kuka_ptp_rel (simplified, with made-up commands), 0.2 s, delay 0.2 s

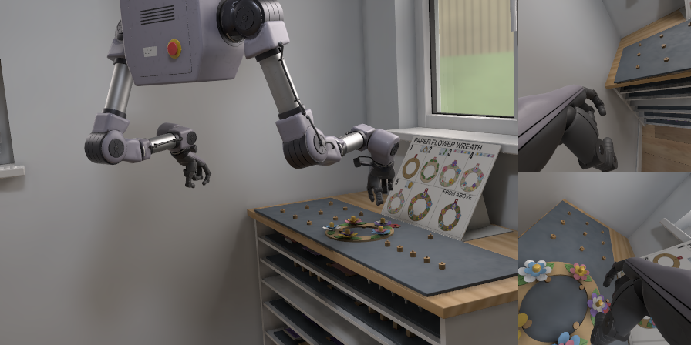R joints 3 15 91 37 -64 -40, 474 -302 98, 0 -1 -100, 81 59 0, 28, tips 15 17 110, 24 76 111, 5 44 74, -11 40 66, -27 38 59. L joints -31 1 125 -5 -58 11, 306 290 148, 0 0 -100, -99 -14 0, 23, tips 15 -20 108, 23 -73 109, 5 -43 74, -11 -40 66, -27 -37 59. Torso joints 654. Base. Camera -1202 -1167 519, 78 61 -16, 61 -79 -7

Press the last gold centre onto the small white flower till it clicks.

R: PTP_REL {A1 -6.10, A2 -0.54, A3 7.95, A4 -6.20, A5 -0.02, A6 9.38}
R: GRIP(38.2)
L: PTP_REL {A1 0.03, A2 -0.07, A3 -0.02, A4 -0.02, A5 0.00, A6 -0.04}
L: GRIP(23.3)
